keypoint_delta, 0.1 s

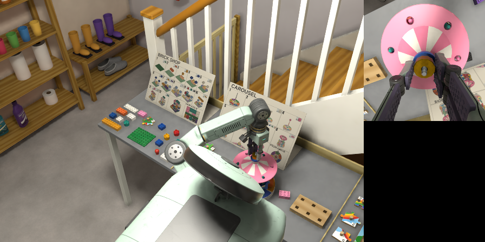R 241 1226 1117, 0 100 -1, -46 1 89, 32. Base. Camera 1448, -4 67 74, 100 6 0

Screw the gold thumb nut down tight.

R499500501508500489494500516 B500500500
